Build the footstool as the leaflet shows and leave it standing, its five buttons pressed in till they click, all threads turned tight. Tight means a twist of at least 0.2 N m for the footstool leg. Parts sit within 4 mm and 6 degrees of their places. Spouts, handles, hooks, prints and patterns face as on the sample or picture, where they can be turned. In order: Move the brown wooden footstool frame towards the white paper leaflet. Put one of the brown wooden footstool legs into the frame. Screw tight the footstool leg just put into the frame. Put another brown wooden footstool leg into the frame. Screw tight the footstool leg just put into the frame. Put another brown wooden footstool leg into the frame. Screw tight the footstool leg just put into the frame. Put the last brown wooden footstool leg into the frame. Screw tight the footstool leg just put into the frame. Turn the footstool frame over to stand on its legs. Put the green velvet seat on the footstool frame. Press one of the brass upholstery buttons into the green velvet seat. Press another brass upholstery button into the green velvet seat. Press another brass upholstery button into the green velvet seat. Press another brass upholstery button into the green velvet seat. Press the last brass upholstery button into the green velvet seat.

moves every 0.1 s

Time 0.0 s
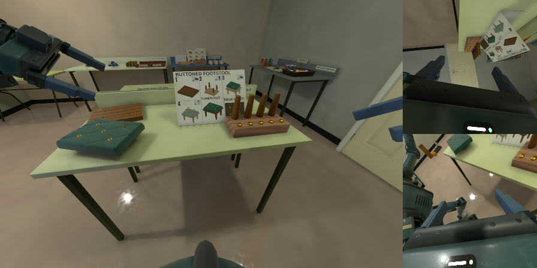C535 R573534303424558530548520585110e633542226 L435525340573557539479465591110e375552276

hold
B501501500
B504504502
B508509504
B513514505
B517518507
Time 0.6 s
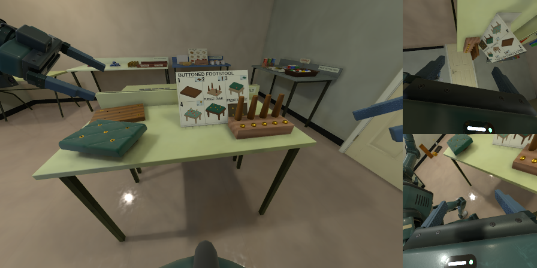C535 R573534304424558530548520585110e633542227 L435525340573557539479465591110e375552276

B521522508
B524525510
B527529511
B530532513
B532534513
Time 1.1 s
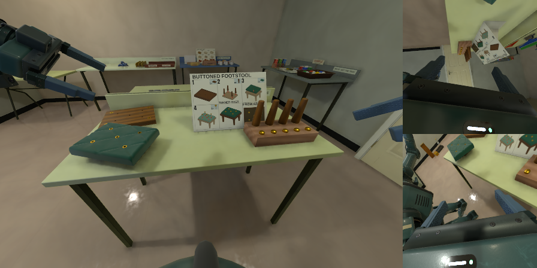C535 R573534304424558530548520585110e633542227 L435525340573557539479465591110e375552276

B534536514
B535538514
B536539515
B537540516
B537539516
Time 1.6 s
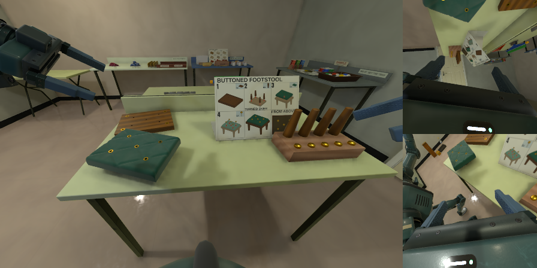C535 R573534303424558530548520585110e633542226 L435525340573557539479465591110e375552276

B536539515
B535538514
B534536514
B532534514
B529531513
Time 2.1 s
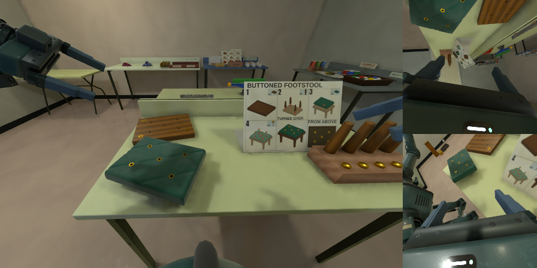C535 R573534303424558530548520585110e632542229 L435525340573557539479465591110e373552277

B526528511
B524525509
B521522508
B517518507
B512513505
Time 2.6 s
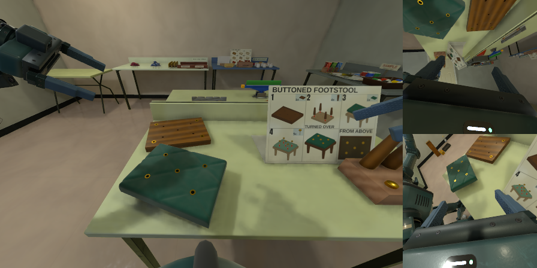C535 R573534303424558529548520585110e633542226 L435525340573557539479465591110e375552275

B508509503
hold
hold
hold
hold
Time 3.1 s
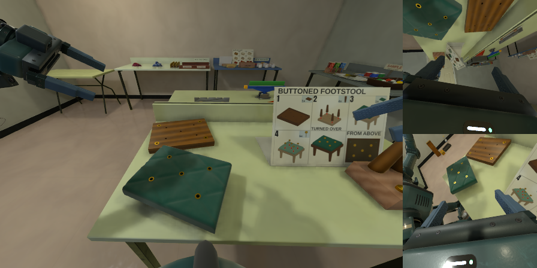C535 R573534303424558530548520585110e633542226 L435525340573557539479465591110e375552276

hold
R498500503502499499460 L500500503500499502460
R496500507504498497460 L500501507500499504460
R491501514506497495460 L500503514501497506460
R487502521506497494460 L499505519501496509460
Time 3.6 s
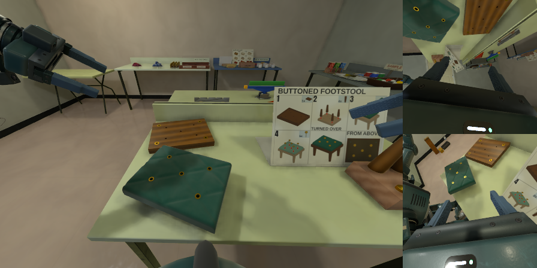C535 R572534305425559530547515587090e633543231 L435526342570559539479464591092e376551278

R483503527507497492460 L499510524500494512460
R481504532508497491460 L499515529500493514460
R477506537508497489460 L498522533500492516460
R475508541508498488460 L497528535501492517460
R472511546508497488460 L497536536500491518460
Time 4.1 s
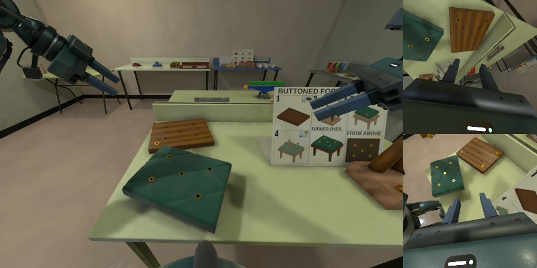C535 R561537324435568535542493590041e630548257 L434535358546575548478458588042e383548287

R470513549509497487460 L498543536500491518460
R469517550509497486500e474498550 L498550535500492518466
R468520551508496485500e470496548 L497555534500492517500
R468523553508496485500e465496545 L497556532500492516500
R467526555508496484500e462498543 L498557530500493515500
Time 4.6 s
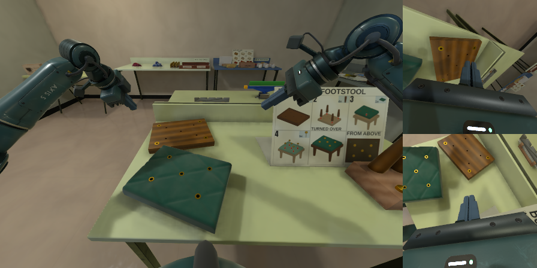C535 R544546351451577542531471590000e615547284 L432561377512585551480452585000e390552294

R468529554507496484500e460498539 L499552525500494513500
R468531553506496484500e457497535 L498546520500495511500
R470533551506495484500 L499534515500497508500
R471535550506495485500 L499523509500498505500
R473535547505495486500 L500510504
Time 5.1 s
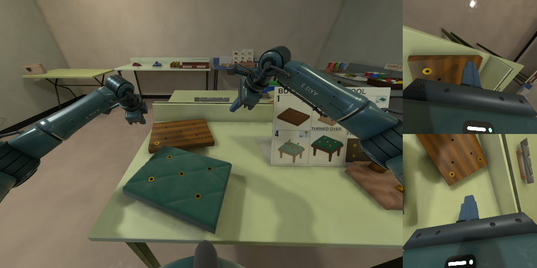C535 R527563378470583547513455588000e591546303 L432583386493586551483449584000e396558298

R475534543504495486500
R477532539504495487500 L500500500500500500500
R480529535504495489500
R485525529503495490500
R488522524502495491500
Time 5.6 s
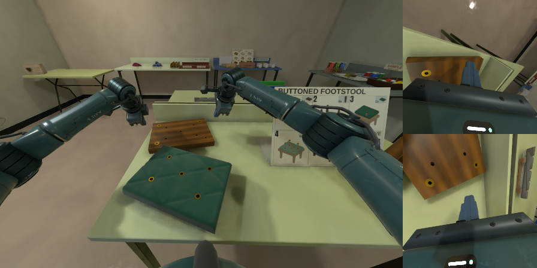C535 R515578398485585550493449586000e566546310 L431583387492586551482449584000e396558299

R492515517501496493500
R495510511501496495500
R498505505
R500502502
hold
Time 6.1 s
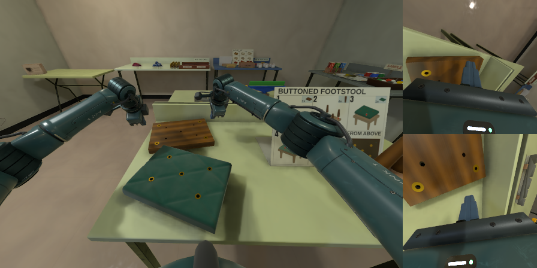C535 R512583403489586550485449585000e556547311 L431583387492586551482449584000e396558299

hold
R500507500 L500507501
R500516500 L500516501
R500530500 L501530501
R500537501 L501537501
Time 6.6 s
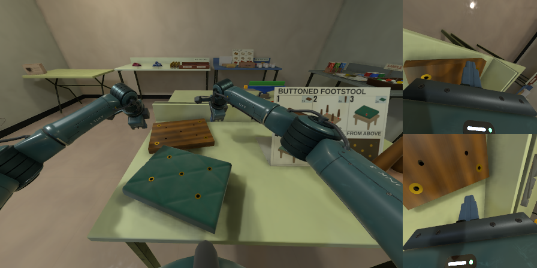C535 R512590403488586550485449584000e557550311 L432590387492586551482448584000e396561298

R499535500 L502536501
R497526500 L502526501
R495515499 L505515501
R493508499 L507508501500499500500
R490502498 L511503502
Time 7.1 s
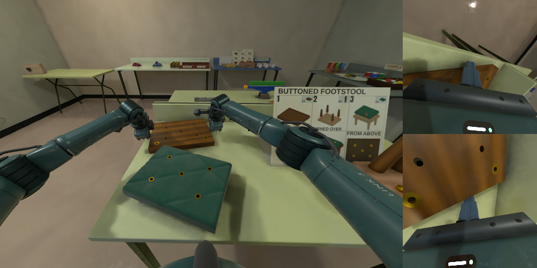C535 R511602403488586550485449585000e555556311 L433602388492586551482449584000e397566298

R488501497 L512501502
R487500497 L513500502
hold
hold
R486494496 L513494501
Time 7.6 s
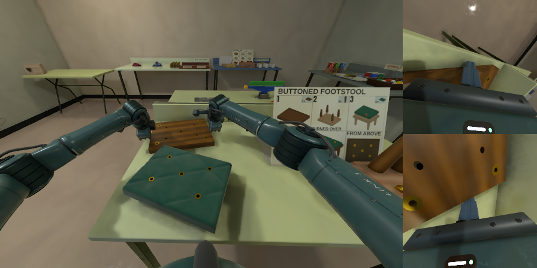C535 R511602403491586550486449585000e554555311 L434602388489586550481449584000e399566299

R486486495 L513485500
R486470494 L512469499
R486455492501498502500 L512455497
R485448491 L512448495
R486448489 L512448494
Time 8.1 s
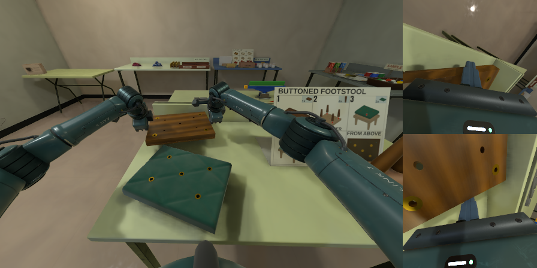C535 R511588401492586550486449585000e557548311 L434588386489586550481449584000e398560299

R488454482500498502500 L514453488501503498500
R490463472500499502500 L516463479501504498500
R492476458500500503500 L518476468501505498500
R495486447500501503500 L520486460501506498500
R497493439500501502500e540505492 L522493454501507498500
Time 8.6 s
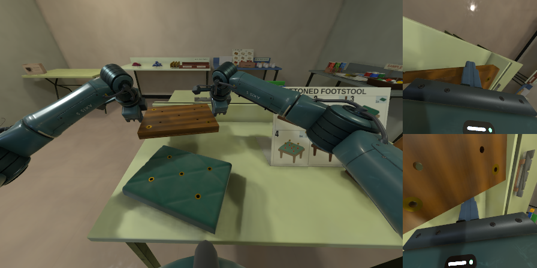C535 R513573389493586551489449585000e572542309 L436574376491586550483449584000e393555296

R498496437500501502500 L522496452501507498500
R497497437500501502500 L522497451501507498500
R498496436500502503500 L522496450501507498500
R498496436500502503500 L522497450500507498500
R498497436500501503500 L523497450500507498500
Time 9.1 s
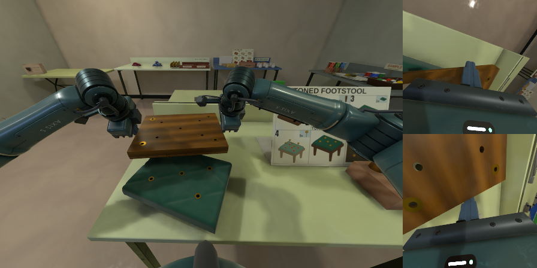C535 R519572355497585552496448585000e589544304 L441572349494586551490449585000e384555288

R498497438499501502500 L523498451500506498500
R499497439499501502500 L524498451500507497500e495490494
R503497445500501503500e513491492 L528498456501507497500e499486500
R509497451500500503500e518486487 L534498461501506497500e507482508
R518498460500500503500 L543499468500505497500e517480522
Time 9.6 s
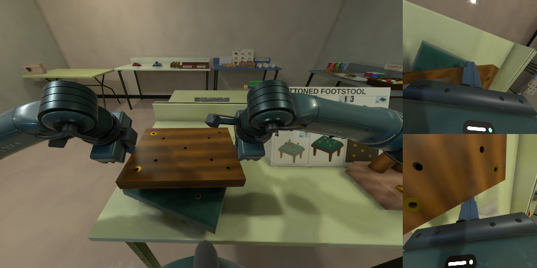C535 R527572327501586552501448586000e600541297 L449572326497586552496448586000e381551285

R524497470 L550498475500505497500e527474530
R532498480 L557498483e540469537
R538498487500498503500 L563498488e550461538
R541497490 L566497491e557462536
R542498491 L567497492500504497500e560463529
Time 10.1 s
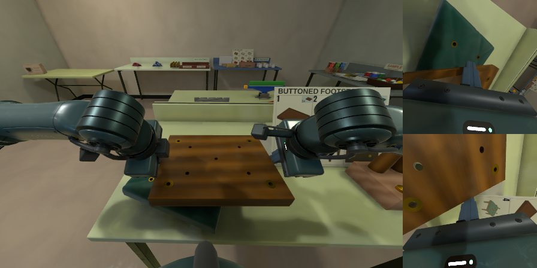C535 R550573318502586551503449586000e620543277 L472573318498586551498449586000e400535300

R542498492 L567497493e564470524
R542498492 L567497493
R542498492500498503500 L567497492
R542498492 L567496492
R542498492 L567496492
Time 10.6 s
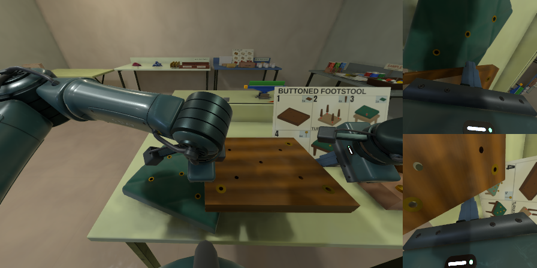C535 R576572314502586551504449586000e633545240 L498573315498586551499449586000e430526310

R541499492 L566496492
R541499493 L566497492501503496500
R540501493 L565498492
R534506494 L558504492
R525513495 L550511493
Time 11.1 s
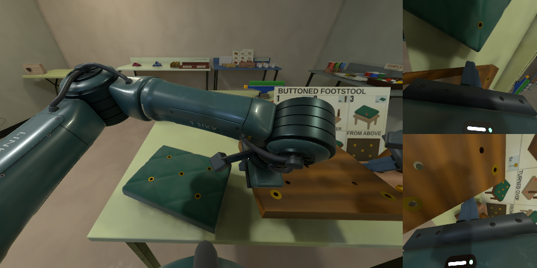C535 R606573311502586551504449586000e631544215 L528574312499586551500449586000e458525309

R514522496 L538521495
R503530497500498502500e497501487 L528528495
R494536499 L519534496
R489538500 L514535497
R486531500 L511528497
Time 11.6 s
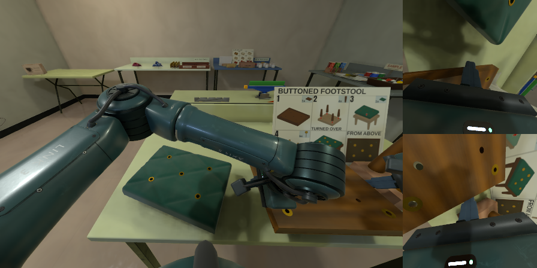C535 R614590310503586551504449586000e629543208 L536590312499586551500449586000e467533308

R485520500 L510518497
R485508500 L510507497
hold
hold
R486504501501497503500 L511501497
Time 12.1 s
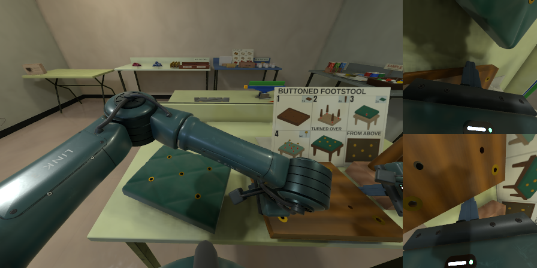C535 R614595309503586551504449586000e629543208 L536596312499586552500448586000e467535309

R486508501 L511506497
R486511501 L511509498501502497500
R486511502501498503500 L511509498
R485511502502498503500 L511508498
R486509502 L511507498501502497500
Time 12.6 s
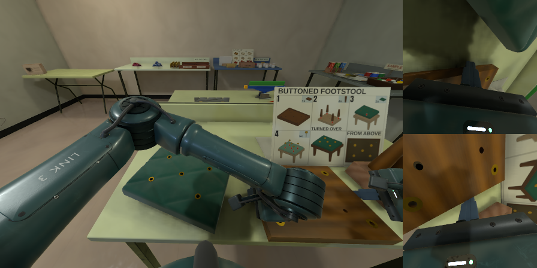C535 R614601310503585552504448585000e629542209 L537602312499585552500448585000e468538309

R485505501 L510503498
hold
hold
R492503500 L503501497
R498501500 L497499498
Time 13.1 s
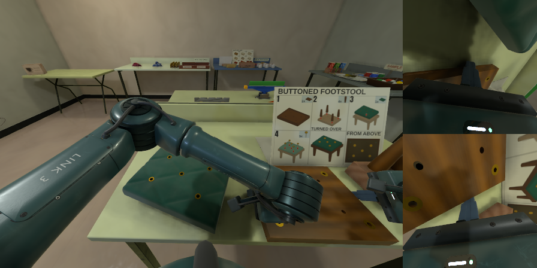C535 R614602310502585553504447585000e629542209 L537602312501585553500447585000e468538309

R503493500 L494488499
R506480500e498504496 L493474501
R502462500e499506495 L495455500
R497448501500498499500 L498442501
R493440501498487492500 L497438502
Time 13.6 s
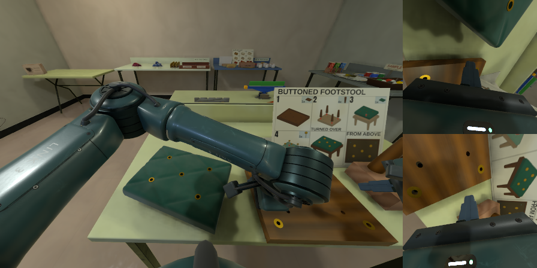C535 R615588310499585553503447585000e629545207 L534586312503585553500447585000e463530309

R490441500495475486500 L491444504
R488443503491469483500 L476459511500502500500
R487448507487468483540e512504561 L461476518500504500500e453495506
R485458518484467485540e508504580 L449492524500506500500
R485468528483466487540e499499590 L443499526500506501500
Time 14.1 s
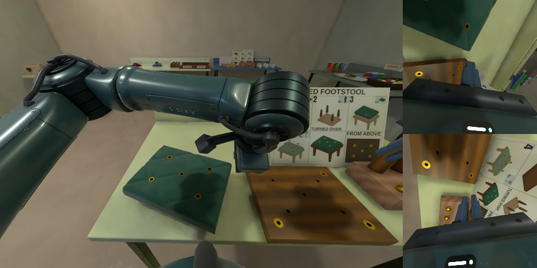C535 R609560313499593537447468578013e634545232 L519567318506585553504447585000e444522310

R485479535484469490537e490497586 L445501524500505501500
R484488538485472493500e483490572 L451501521500505501500
R485493541486472494500e479478559 L453501521500505501500
R485491544487469495500e474466552 L448502523500505500500
R485492542488466496500e471464544 L442502526501505500500
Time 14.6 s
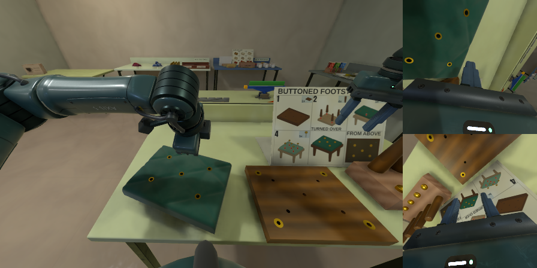C535 R601552333499600510409495542050e625536268 L492567330510585552513447584000e411528305

R489494532491465497500e474471533 L439502527501506500500
R494497519495470498500e483483519 L439501527500506501500
R498499508498483499500 L439500526500506501500
L439501527500506501500
L439502527500506500500
